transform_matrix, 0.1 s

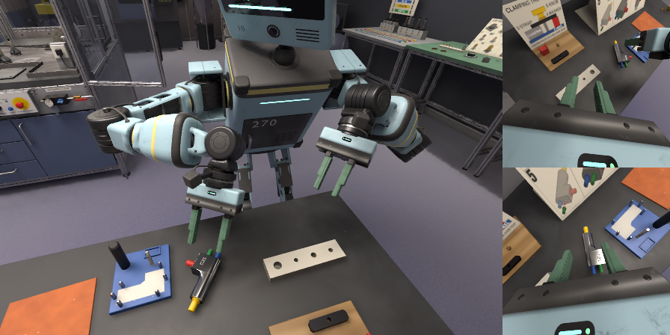R 576 -302 124, 53 -32 -79, -51 -86 1, 54. L 556 -35 207, 47 -53 -71, -76 -65 -1, 30. Base. Camera 895 -279 564, -77 17 -62, 22 98 0
right matrix: 0.676 -0.514 0.528 0.576 -0.401 -0.858 -0.321 -0.302 0.618 0.005 -0.786 0.124; gripper: 0.054
left matrix: 0.457 -0.758 0.465 0.556 -0.539 -0.652 -0.533 -0.035 0.708 -0.007 -0.707 0.207; gripper: 0.030
base: 0.000 0.000 0.000

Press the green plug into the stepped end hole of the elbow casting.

right matrix: 0.676 -0.514 0.528 0.567 -0.401 -0.858 -0.321 -0.297 0.618 0.005 -0.786 0.144
left matrix: 0.457 -0.758 0.466 0.556 -0.539 -0.652 -0.533 -0.035 0.708 -0.007 -0.706 0.208
